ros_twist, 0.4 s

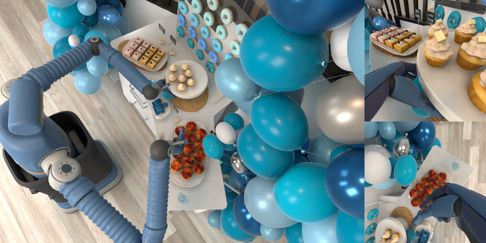R 591 -414 357, 74 52 -42, -6 -57 -82, 18, tips 16 17 145, 15 64 142, 6 36 80, -9 31 70. L 782 -72 56, 57 -36 -74, -26 -93 26, 90, tips 15 10 144, 23 -97 142, 6 -94 142, -10 -92 137. Camera 249 -697 1597, 28 25 -93, 81 -59 9

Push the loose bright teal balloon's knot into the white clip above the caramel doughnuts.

right_twist: {linear: {x: 0.001, y: -0.001, z: -0.001}, angular: {x: 0.00, y: 0.00, z: 0.00}}
right_gripper: {position: 0.015}
right_thumb: {thumb_x: 0.000, thumb_y: 0.000, thumb_z: 0.000}
right_index: {index_x: 0.000, index_y: 0.000, index_z: 0.000}
right_middle: {middle_x: 0.000, middle_y: 0.000, middle_z: 0.000}
right_ring: {ring_x: 0.000, ring_y: 0.000, ring_z: 0.000}
left_twist: {linear: {x: -0.036, y: 0.029, z: 0.007}, angular: {x: 0.00, y: 0.03, z: 0.00}}
left_gripper: {position: 0.074}
left_thumb: {thumb_x: 0.000, thumb_y: 0.000, thumb_z: 0.000}
left_index: {index_x: -0.002, index_y: 0.004, index_z: 0.002}
left_middle: {middle_x: 0.000, middle_y: 0.000, middle_z: 0.000}
left_ring: {ring_x: 0.000, ring_y: 0.005, ring_z: 0.000}
